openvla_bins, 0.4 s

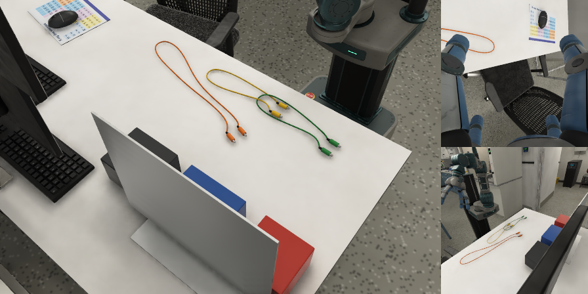R -59 -551 1192, -54 31 78, 5 -92 40, 160, tips 0 -93 158, 93 0 158, 0 93 158, -93 0 158. Camera 994, -4 -59 -81

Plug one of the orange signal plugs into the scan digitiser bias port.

129 137 127 129 117 116 229 128 138 128 118 128 128 128 118 128 138 128 128
